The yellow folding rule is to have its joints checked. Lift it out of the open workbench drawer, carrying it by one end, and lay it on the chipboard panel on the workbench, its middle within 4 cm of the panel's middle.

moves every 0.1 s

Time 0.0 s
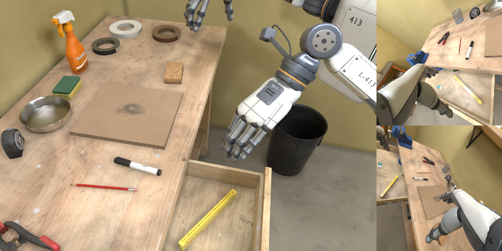C545 R519586428500600499414500448096t515488623i521606624m504606625r487607622l472604602e547573500 L534608344500600499585501552096t515512623i521394624m504394625r487393622l472396602e610590330

Lt500499500i500501500m500501500r500501500l500501500
L500505501500503500500t500489501i500512501m500512500r500512500l500509505
L500512502499509501500i500513501l500508504
L500518503499513502500t500485501i500513501m500512500r500512500
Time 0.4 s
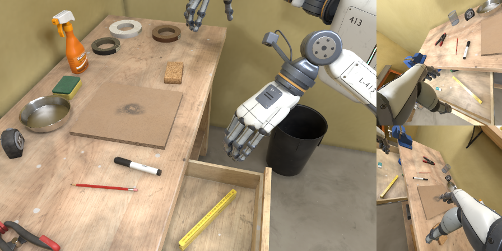C545 R519586428500600499414500448096t515488623i521606624m504606625r487607622l472604602e547573500 L534611344499600498589502545081t515502624i521407625m504405625r488404622l472404607e611592329

L500521504499516502500t500487500i500512500m500512500r500512500l501510504
L500522505498517502500t500487500i500511500m500512500r500512500l500513502
L500523505498518503500t500488500i500510500m500512500r500512500l500513501
L500523504499517503500t500499500i500501500m500504500r500506500l500505500
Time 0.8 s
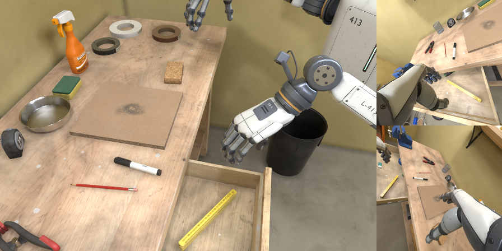C545 R519586428500600499414500448096t515488623i521606624m504606625r487607622l472604602e547573500 L533621346495600497598506520053t515487624i521419626m504419625r488418622l473420609e617598327

L500523503499517502500t500491499i500505499m500502499r500506500l500502499
L500522504499517502500t500497500i500505500m500505500r500505500l500503500
L500523504499517502500i500505500m500505500
L500523504499517503500t500499500m500504500
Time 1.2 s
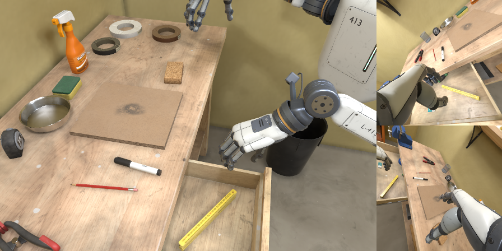C545 R519586428500600499414500448096t515488623i521606624m504606625r487607622l472604602e547573500 L533630348491600497599509495045t515483624i521424625m504423625r488424622l473422609e622603326

L500523504498518503500t500490499i500505500
L500523503498517502500t501479496i500510498m500504499
L500523504499517502500t500496500i500503500m500502500
L500523504499517502500t500508501i500496500m500500501
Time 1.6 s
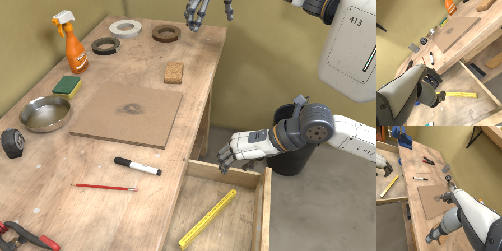C545 R519586428500600499414500448096t515488623i521606624m504606625r487607622l472604602e547573500 L533640350487599497594512469028t516471623i521430625m504426625r488424622l473422609e625608326

L500522503498517503500
L500522503498517503500m500499500
L500523503498518502500
L500523503498518502500
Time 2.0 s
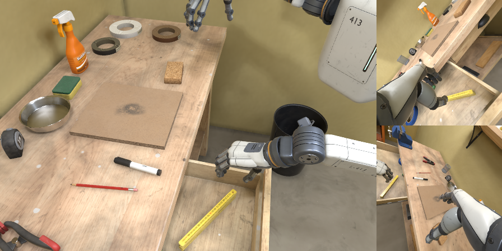C545 R519586428500600499414500448096t515488623i521606624m504606625r487607622l472604602e547573500 L533650351483599498583513445042t515482624i521425625m504425625r488424622l473422609e625612328

L500523503499517502500
L500528503499514502500
L500535503498510502500e496511508
L500540503499506501500
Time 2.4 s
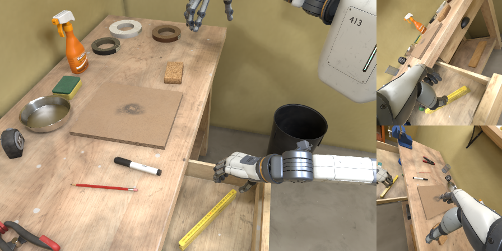C545 R519586428500600499414500448096t515488623i521606624m504606625r487607622l472604602e547573500 L532662352481598500571514431042t515482624i521425625m504425625r488424622l473422609e623616331

L500539501
L500531501
L500521501
L500512500
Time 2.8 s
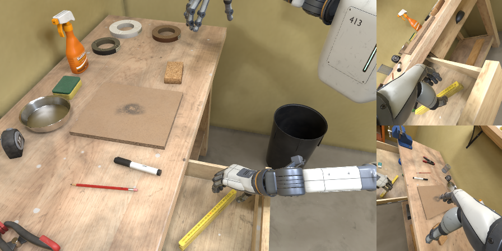C545 R519586428500600499414500448096t515488623i521606624m504606625r487607622l472604602e547573500 L532676353481598500570514430042t515482624i521425625m504425625r488424622l473422609e622621335

hold
hold
hold
L500500500
L499502500
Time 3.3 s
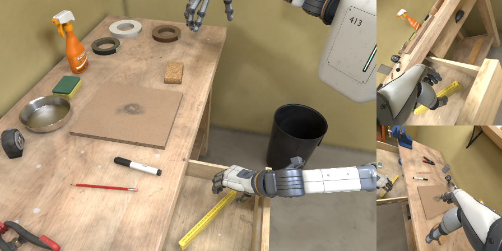C545 R519586428500600499414500448096t515488623i521606624m504606625r487607622l472604602e547573500 L532676353480598500570514430042t515482624i521425625m504425625r488424622l473422609e622622336

L498507501
L497513503
L497521503
L497525503t500495500i500504500m500505500r500505500l500504500
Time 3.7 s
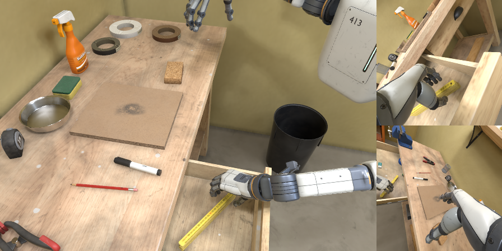C545 R519586428500600499414500448096t515488623i521606624m504606625r487607622l472604602e547573500 L531683354481598500570514430042t515482624i521425625m504425625r488424622l473423609e620624339

L498521501
L498514500t500495500i500504500r500505500l500504500
L499506500t500497500i500501500m500501500r500502500l500502500
L500502501499500500500t500490498i500505499m500502499
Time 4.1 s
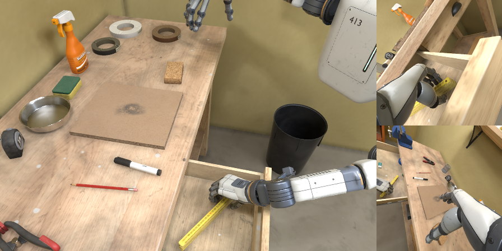C545 R519586428500600499414500448096t515488623i521606624m504606625r487607622l472604602e547573500 L530689354480598500570514430032t515476624i521429625m504429625r488430622l472427609e618626342

Lt500497499i500502500m500501500
Lt500492498i500505499m500503499
Lt500500501i500502501m500503501r500505500l500505500
Li500503501m500504501
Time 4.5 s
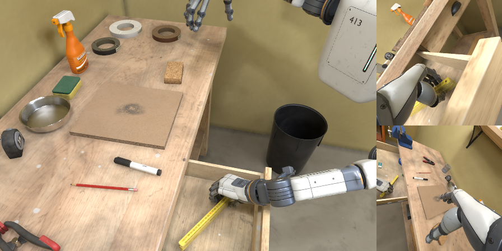C545 R519586428500600499414500448096t515488623i521606624m504606625r487607622l472604602e547573500 L530689354480598499570514430022t515470623i521433625m504433625r488432622l472430609e618626342

Lt500501502i500502501m500503501r500505500l500505500
Lt500498501i500505500m500505500r500505500l500505500
Lt500497500i500506500m500506500r500505500l500505500
Lt500495500i500506500r500505500l500506500
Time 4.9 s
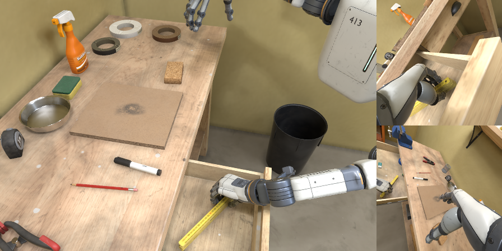C545 R519586428500600499414500448096t515488623i521606624m504606625r487607622l472604602e547573500 L530689354480598499570514430017t515469625i521438626m504438626r488437622l472435609e618626342

Lt500495500i500506500m500505500r500505500l500506500
Lt500499499i500502499m500501499r500501500l500507500
Lt501487495i500507497m500503498r500503499
Lt502475490i499511495m500505497r500504498
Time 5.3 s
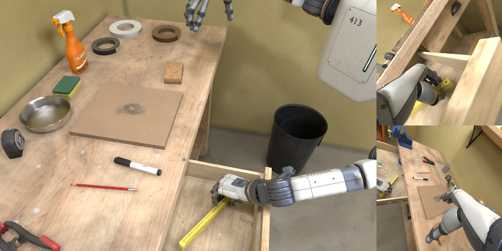C545 R519586428500600499414500448096t515488623i521606624m504606625r487607622l472604602e547573500 L530688354480598499570513430014t515469625i521441625m504440625r487440622l472443610e618626342

R500500499t500506501i500494501m500493500r500493500l500495503 L500499499t503469487i499515494m500507497
R500501495500498501500t500512501i500488501m500488500r500488500l500491505 L500494500t503471488m500507497
R500503489499497502500t500512501i500486501m500488500r500488500l500491504 L501487500i499516494
R500506482499495503500t500513500i500488500m500488500r500488500l501490504 L502478499t502473489m501508497
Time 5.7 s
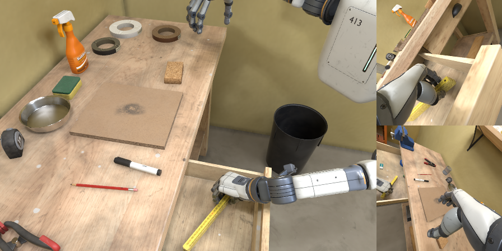C545 R519586425499600499416498446078t515500624i521592626m504594625r488594622l472595607e546573499 L531685354481598500570513430011t516466624i520440625m504440625r487441621l472444609e619625341

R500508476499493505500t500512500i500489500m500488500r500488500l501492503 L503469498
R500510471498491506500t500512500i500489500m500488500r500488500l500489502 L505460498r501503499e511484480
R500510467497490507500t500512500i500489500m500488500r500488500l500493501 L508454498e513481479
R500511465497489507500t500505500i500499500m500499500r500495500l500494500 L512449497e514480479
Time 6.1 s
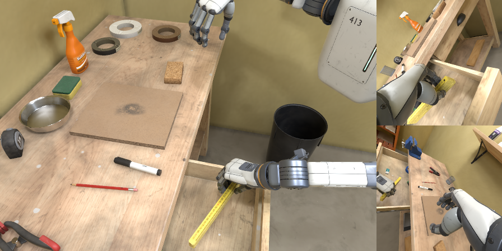C545 R519591412490599495425489435050t515514624i521579626m504579625r488579622l472584610e543574494 L534667353480598499570513430011t517466624i520440625m504441625r488442621l472444609e623619333

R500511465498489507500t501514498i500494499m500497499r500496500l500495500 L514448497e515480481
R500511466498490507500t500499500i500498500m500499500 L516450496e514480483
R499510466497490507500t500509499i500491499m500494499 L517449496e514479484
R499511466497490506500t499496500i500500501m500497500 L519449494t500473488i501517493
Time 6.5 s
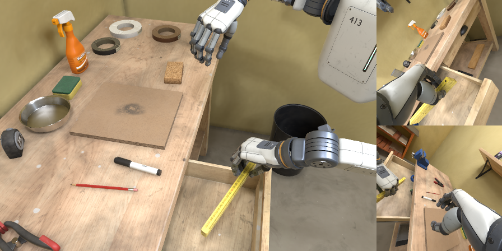C545 R518595398482598491436481425042t515519624i521575625m504578625r488577622l472579610e539576486 L540647352480598499570514430011t517466624i519440626m504441625r488442621l472444609e630610325

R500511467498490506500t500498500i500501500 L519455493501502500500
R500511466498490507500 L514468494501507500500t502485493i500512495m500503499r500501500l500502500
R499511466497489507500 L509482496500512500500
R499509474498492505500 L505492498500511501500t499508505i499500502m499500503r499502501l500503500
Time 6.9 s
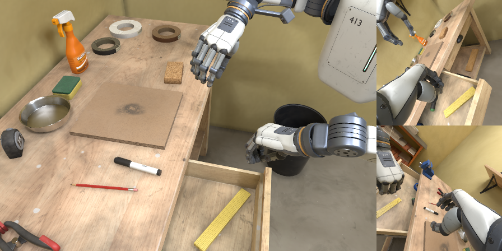C545 R518600382474595483452473416044t515518624i521576625m504576625r488577622l472579610e536579478 L547633349479598502561514422000t516453620i521445624m505447623r488444621l472446609e633605322

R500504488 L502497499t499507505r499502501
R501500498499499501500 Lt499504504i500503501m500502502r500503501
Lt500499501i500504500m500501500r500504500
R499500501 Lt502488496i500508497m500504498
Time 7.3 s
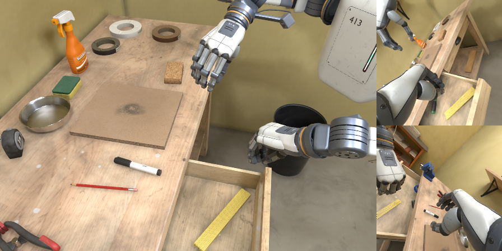C545 R518601380473595482454471416044t515518624i521576625m504576625r488577622l472579610e536580476 L547632349479598502559515421000t515459625i521447626m504448625r487447622l472447609e633605322

Lt503477490i499513494m500507497
Lt504472485i498516492m501509496
L498504501500499498500t503482491i499509496m501501498r500495501l499495501
L496511502500498496500t501509500i499492501m500489501r500485501l499487501
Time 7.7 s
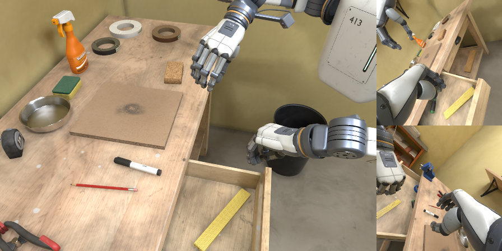C545 R518601380473595482454471416044t515518624i521576625m504576625r488577622l472579610e536580476 L547633349480598502560514421000t515449621i525452624m504450625r487448622l472446610e632605322

L492520504501496493500t499532503i497473502m499478501r500474500l499478501
L489528506502494490500t500533504i499474501m499475502r501480500l501480500
L487534507502493488500t500527502i499482500m500482500
L487537507501493488500i499491500m500490500r500494500l502492498
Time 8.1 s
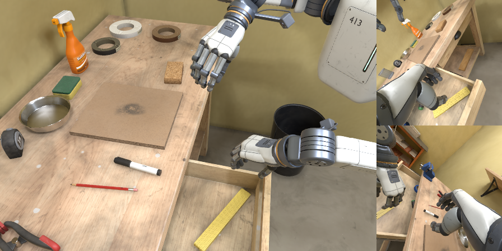C545 R518601380473595482454471416044t515518624i521576625m504576625r488577622l472579610e536580476 L542646352496600504569506427044t515482624i522424626m504424625r488424622l472423610e625607326

L488538506501493488500i499496500
L489539505501493488500i499498500
L491541505501496492500
L493541505
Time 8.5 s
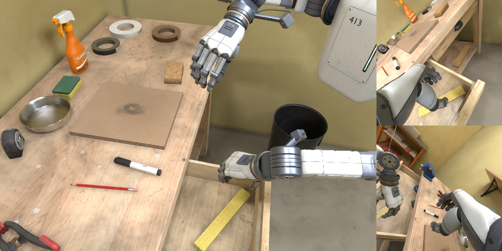C545 R518601380473595482454471416044t515518624i521576625m504576625r488577622l472579610e536580476 L538664355510599506574496433050t515486624i521421626m504421626r487421622l473419609e616612333

L496537503
L497531501499500501500
L498521500
L500515500
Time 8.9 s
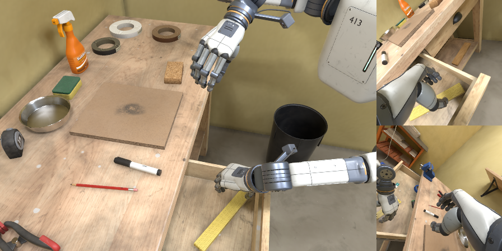C545 R518601380473595482454471416044t515518624i521576625m504576625r488577622l472579610e536580476 L537675355510599505574496433050t515486624i521421626m504421626r487421622l473419609e614617338

L500507500
hold
hold
L502505500500499500500
L503511500
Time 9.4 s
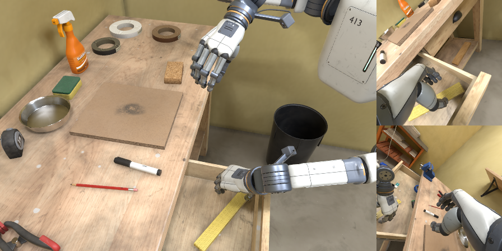C545 R518601380473595482454471416044t515518624i521576625m504576625r488577622l472579610e536580476 L537677355510599505574497433050t515486624i521421626m504421626r487421622l473419609e614618338

L504516500
L504518501e502504502
L504519500500499500500
L504519499
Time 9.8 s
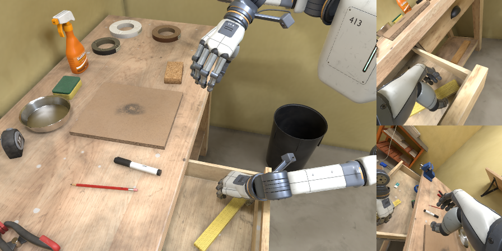C545 R518601380473595482454471416044t515518624i521576625m504576625r488577622l472579610e536580476 L539685355510599505575496434050t515486624i521421626m504421626r487421622l473419609e614620340

L502515500
L501511500
hold
L500502500
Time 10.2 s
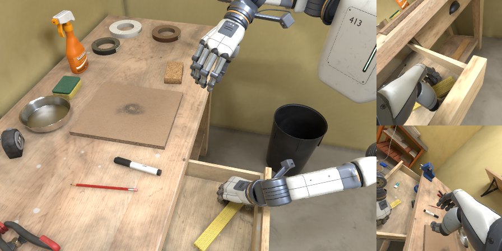C545 R518601380473595482454471416044t515518624i521576625m504576625r488577622l472579610e536580476 L540690355510599506575496434050t515486624i521421626m504421626r487421622l473419609e614622342

hold
hold
Lt500494501i500506500m500506500r500506500l500506500
hold
Li500506499r500506500l500506500
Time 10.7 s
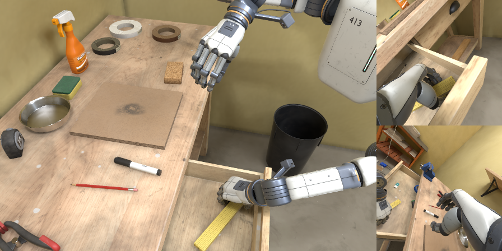C545 R518601380473595482454471416044t515518624i521576625m504576625r488577622l472579610e536580476 L540690355510599506575496434040t515481625i521426626m504426626r487426622l473424609e614622342

Lt500495500i500507500m500506500r500506499l500506500
Lt500495500i500506500m500506500r500506500l500505500
Lt500495500i500505500m500506500r500506500l500505500
Lt500499500i500507500m500506500r500505500l500505500
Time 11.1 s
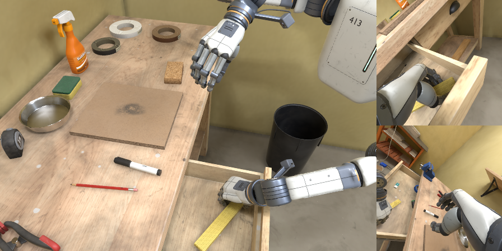C545 R518601380473595482454471416044t515518624i521576625m504576625r488577622l472579610e536580476 L540690355510599506575496434032t515478625i521432626m504431626r487432622l473430609e614622342

Lt501492498i500505499m500502499r500502499l500506500
Lt502480495i500509497m501503498r500503499
Lt503468490i499513495m501505497r500503499
Rt500493500i500506500m500506500r500506500l500506500 L500499500t503468489i499515495m501507497
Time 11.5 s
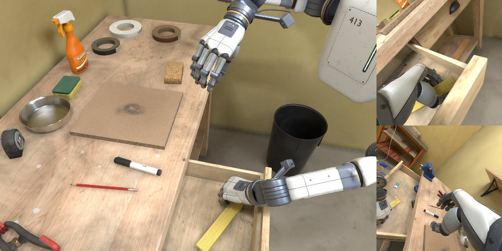C545 R518601380473595482454471416044t515518624i521576625m504576625r488577622l472579610e536580476 L540690355510599506575496434029t515476624i521433625m504432625r487432622l473436609e614622342

R500500499t500491500i500509500m500509500r500508500l500508500 L499494500i499517495m500509497l500501500
R501501498 L498487501i500518495r501504499
R501502497501499499500 L496477501t501471490r501505499
R500503497501499498500 L494468501
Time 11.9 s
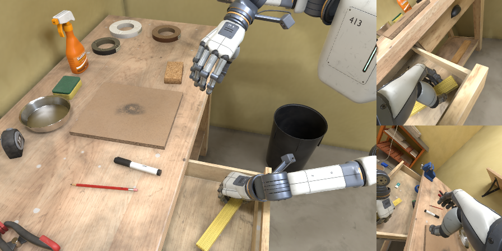C545 R518601380475595483454473415061t515509624i521585625m504585625r488585622l472587610e536580475 L539683355510599506575496434028t516475624i521432626m504432625r488432622l473436609e614620340

R500502496501499498500 L493457501
R501503494501499498500 L495450501
R501504493501499497500 L497445501
R500505493501498497500 L499445500e501476486
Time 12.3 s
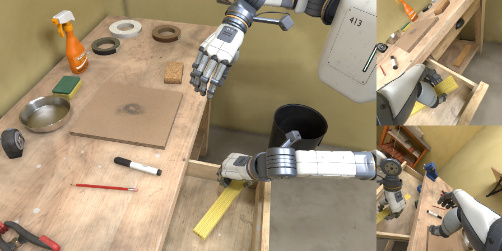C545 R519603377478596484455476414061t515509624i521585625m504585625r488585622l472587610e536580473 L537661356509599506575497434028t516475624i521432626m504432625r488432622l473436609e615613334

R500505491501498497500 L501443499e501474486
R501506490501498496500 L505445498e502476488
R500506490501498496500 L510449495500502500500
R500506491501498496500 L514458493500504500500
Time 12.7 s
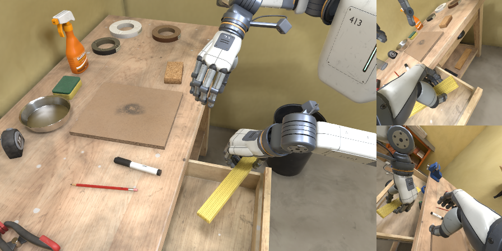C545 R519605373484598485456480412061t515509624i521585625m504585625r488585622l472587610e535581469 L540639354509599505574497433028t516475624i521432626m504432625r488433622l473436609e616603329

R501506490502498496500 L511472495500509500500
R501506490502498496500 L507487497500515501500
R500507491501498496500 L504493498500518501500
R500507491501498496500 L504494498500518501500t499471490r500506498
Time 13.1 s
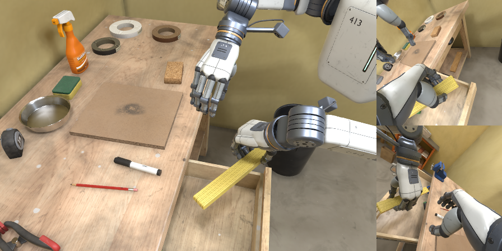C545 R519608369490599487458484411061t515509624i521585625m504585625r488585622l472587610e535582464 L543633353509600503560497420028t516475624i521432626m504432625r488433622l473437609e615599328

R500507490502498496500 L505494498500518501500
R500507490502498497500 L505494498500518501500
R500507492501498497500 L505494498499518501500
R500506493501498496500 L505495498499517501500
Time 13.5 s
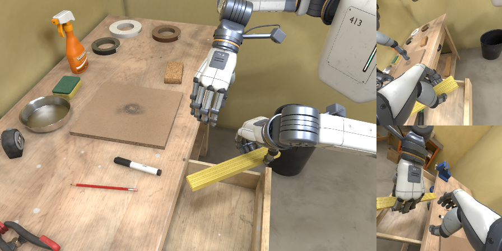C545 R520611365497599490460489409061t515509624i521585625m504585625r488585622l472587610e535582459 L546630352508600500533497406028t516475624i521432626m504432625r487433622l473437609e611597331

R501506493501498497500 L506495497500517502500
R501506493501499497500 L506496497500518502500
R500506494501499498500 L506495497499518501500
R499505496501499498500 L506495498499518501500
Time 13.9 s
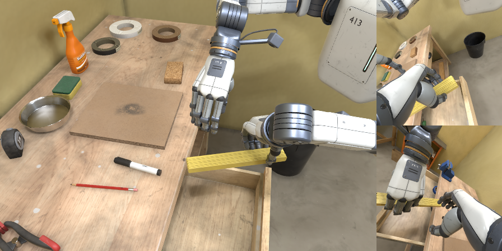C545 R520614362501600491461492408061t515509624i521585625m504585625r488585622l472587610e535583456 L548628350506600498507497400028t516475624i521432626m504432625r487433622l473437609e607594333

R500504497500499498500 L506496497500518501500
R501504497500499498500 L506496497500517501500e494490504
R500504498 L507496497499517501500e495488502
R500503499501499499500 L507496497499517501500e496488502
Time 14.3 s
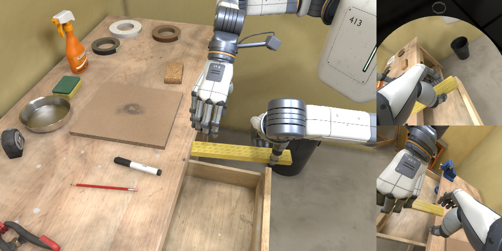C545 R520616361503600492462494408061t515509624i521585625m504585625r488585622l472587610e535584454 L551626349504600496481497402028t516475624i521432626m504432625r487433622l473437609e604591335

R500502500 L507497497500518501500e496489503
R500502500 L506497497500516501500e498489502
L504498498500510501500e498495501
Le499498500
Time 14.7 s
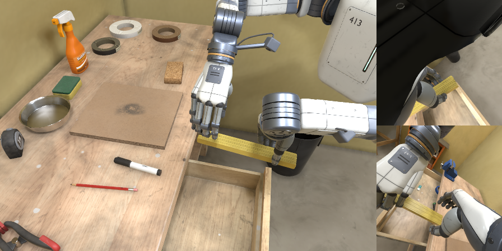C545 R520616361504600493463495407061t515509624i521585625m504585625r488585622l472587610e535585454 L553625348502600496462497407028t516475624i521432626m504432625r487433622l473437609e603587336

hold
hold
R501504497502499500500
R503510494504498500500t500507500i500495500m500495500r500495500l500496500
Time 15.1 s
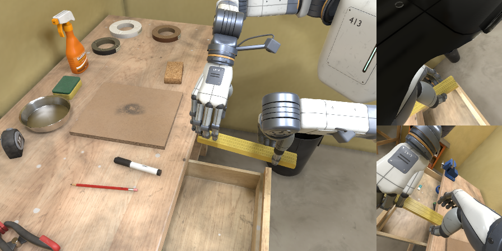C545 R520617361504600494463495407061t515509624i521585625m504585625r488585622l472587610e536585453 L553625348502600495463496407028t516475624i521432626m504432625r487433622l473437609e603586336

R504518493505498500500
R503522495504498501500i500495500r500495500
R501519497t500501500i500499500m500500501r500497500l500497499 Lt498471490i499518494r501506498
R500513499t500506500i500497500m500499500
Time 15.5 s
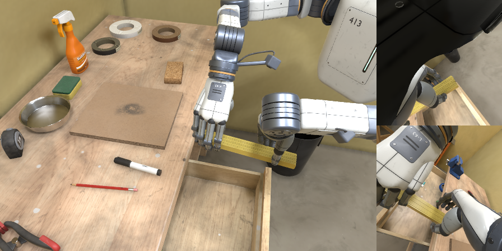C545 R521626359503600499466500406050t515515624i521580625m504581625r488579622l472581609e536587449 L553626348502600495463496407028t515475624i521432626m504432625r487432622l473437609e603587336

R500506500t500501500i500498500m500497500l500498500
Rt500506500i500496500m500497500
Rt500498500i500499500
Rt500503500i500495500m500495500r500495500l500495500
Rt500503500i500495500m500495500l500496500
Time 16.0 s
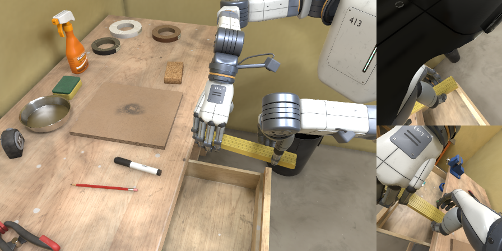C545 R521627359503600499466500406044t515518624i521577625m504578625r488579622l472580609e536588449 L553626348502600495463496407028t514476624i521433625m504432625r487432622l473437609e603587336

Ri500495500m500495500r500495500l500496500
Rt500503500i500495500m500495500r500495500l500496500
Rt500498500i500495500m500495500r500495500l500496500
Ri500495500m500495500r500495500l500496500
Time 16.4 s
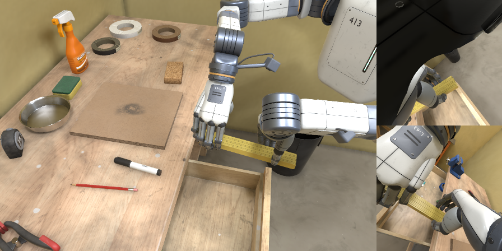C545 R521626359503600499466500406035t515521624i521570625m504571625r488572622l472574609e536588449 L553626348502600495463496407028t514476624i521433625m504432625r487433622l473437609e603587336

Ri500495500m500495500r500494500l500495500
Ri500495500m500495500r500494500l500495500
Ri500495500m500495500r500494500l500495500
Ri500500499m500495500r500494500l500494500
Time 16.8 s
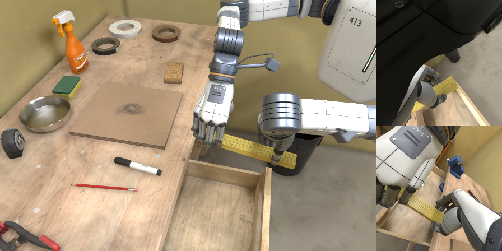C545 R521626359503600499466500406033t515517624i521565626m504565625r488565622l472568609e536588449 L553626348502600495463497407028t514476624i521433625m504432625r487432622l473437609e603587336

Ri500501500m500495500r500494500l500494500 Lt501471490
Rt500504500i500498500m500500499l500493500
Rt501516498i500492499m500498499r500498499
Rt502527494i499486496m500496498r500496498
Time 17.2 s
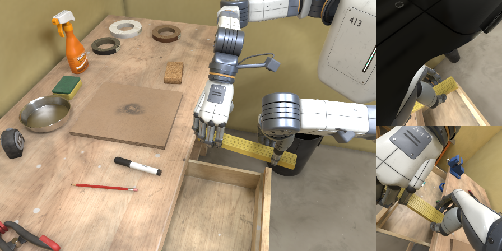C545 R521626359503600499466500406031t515517625i521563626m504563625r487561623l472560609e536588449 L553626348502600495463496407028t514476624i521433625m504432625r487432622l473437609e603587336

Rt502534490i499484494m500492497r501494498
Rt502532491r501494498
Rt502533491i500482494m501490497l501498500
hold
Rt502533490
Rm500491496 Lt501477494i500512497m500506498r501505498
Lt500492498i500504499m500502499r500502500
Lt500501500i500499500m500499500r500499500l500499500
